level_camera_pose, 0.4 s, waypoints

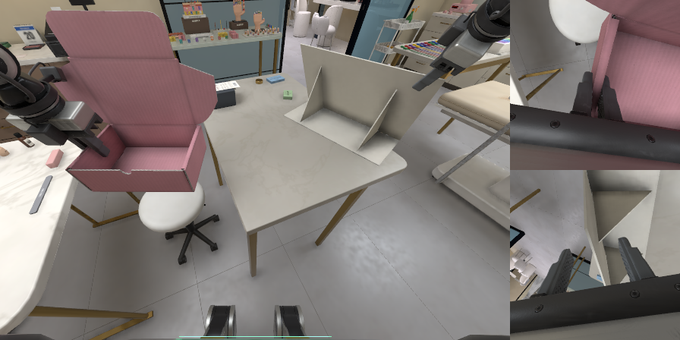R 417 164 451, 13 83 55, -63 50 -60, 60. L -360 276 301, 0 98 21, 100 0 0, 9. Base. Head 0 49. Camera 434, 0 75 66, 100 0 0
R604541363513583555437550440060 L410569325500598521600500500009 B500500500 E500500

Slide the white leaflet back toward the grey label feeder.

R605548368514582555437550441060 L410569325500598521600500500000
